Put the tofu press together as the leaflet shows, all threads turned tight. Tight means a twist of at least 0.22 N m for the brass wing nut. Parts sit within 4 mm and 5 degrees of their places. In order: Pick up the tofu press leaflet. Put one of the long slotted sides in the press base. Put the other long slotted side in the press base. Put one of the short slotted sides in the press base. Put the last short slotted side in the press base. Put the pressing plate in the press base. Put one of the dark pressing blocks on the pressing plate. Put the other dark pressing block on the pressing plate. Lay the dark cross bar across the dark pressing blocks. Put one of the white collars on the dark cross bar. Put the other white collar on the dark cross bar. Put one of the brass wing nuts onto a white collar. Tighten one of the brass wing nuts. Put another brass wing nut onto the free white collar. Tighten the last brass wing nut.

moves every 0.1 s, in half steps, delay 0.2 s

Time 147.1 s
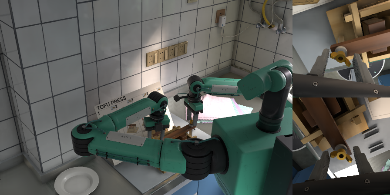C529 R561729592500600500452501588047e654681593 L514729551499600499595501532047e447678488

R502498498500558500468 L502498500500558500460e502496504
R504498498500600500500 L502498500500600500474
R504498498500608500500 L504498498500610500500
R502498498500610500500 L504498498498612500500
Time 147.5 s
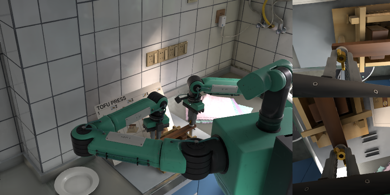C529 R561729592501600500453501588016e654680594 L514729551500600500594501533016e447678488

R502498498500610500500 L504498498498612500500e504498508
R504498498500610500500 L506498498500610500500
R504498498500608500500 L506498498500610500500
R504498498500608500500 L506498498498610500500
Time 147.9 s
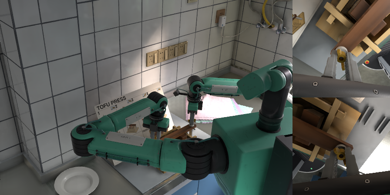C529 R561729592501600499529500596016e654681593 L514729551499600499590500456016e447678488

R502498498500610500500 L506498498498610500500e502496506
R502498498500610500500 L506498498498610500500
R502498498500610500500 L506498498498610500500
R502498498500610500500 L506498498498610500500
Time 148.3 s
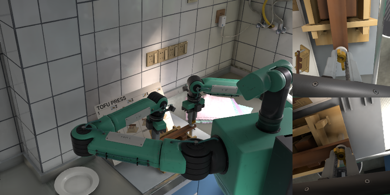C529 R561729592501600499588500547016e654682593 L514729551499600500533500406016e447678488

R502498498500608500500 L506498498498612500500
R502498498500608500500 L506498498498612500500e500498502
R502498498500602500500e496512498 L506498498498604500500
R502498498500566500500 L506498498498566500500
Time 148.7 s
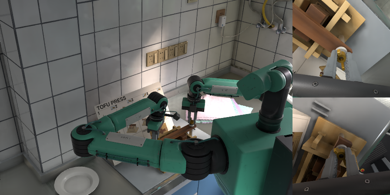C529 R561729592501600499598499480016e654683593 L514729551499600500465500406016e447679488

R502498498500526500500
hold
R502498498500500500500
R502498498500492500500 L506498496498494500500
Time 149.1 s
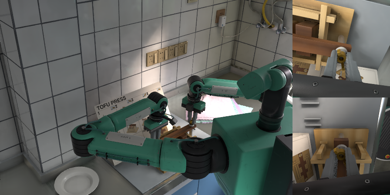C529 R561729592501600499577499436016e653685593 L514729551499600500425499434016e447678487

R502498498500456500500 L506498496500458500500
R502498498500416500531 L506496496500416500531e502494506
R502498498500396500500 L506496498500394498500
R504498498500392500500 L504496498500390500500
R502500498500390500500 L502498498500390500500
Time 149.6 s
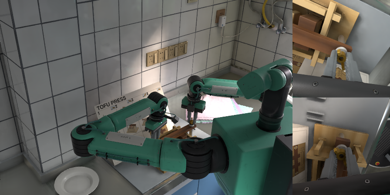C529 R561729592501600499592499462028e653684593 L514729551499600500447499415026e447678488

R502500498500390500500 L502498498502392500500
R502498498500390500500 L502498498502390500500e498498498
R504496498500392500500 L502498498502390500500
R504498498500392502500 L502498500502392500500
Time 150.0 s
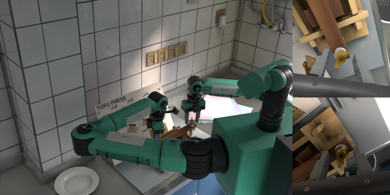C529 R561730592501600499592499539047e653683593 L515729551499600499523500403047e447678488

R502498498500392502500 L502498500500392500500
R502498500500390500500 L502498498500390500500e502498504
R502498498500390500500 L504498498502390500500
R502500498500392500500 L504498498502392502500
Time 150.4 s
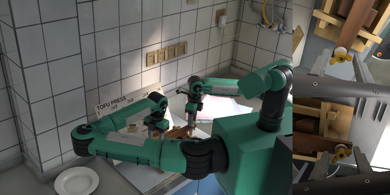C529 R561729592500600499538500592047e654682593 L514729551500600499585500447047e447678488

R502500498500392500500 L502498498500392500500
R502498498500390500500 L502496498500392500500e500496502
R502498498500404500460 L502496498502404500460
R502498498500478500460 L504498498500478502460
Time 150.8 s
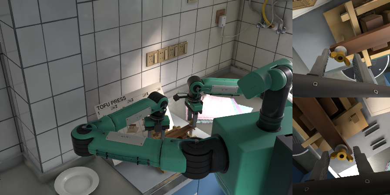C529 R561730592501600500462501593047e654681593 L515729551500600499597501523047e447678488

R504498500500558500460 L502498500500558500466
R502498500500600500478 L504498500500602500500
R504498498500610500500 L504498500500610500500e502498504
R504498498500612500500 L504498500498612500500
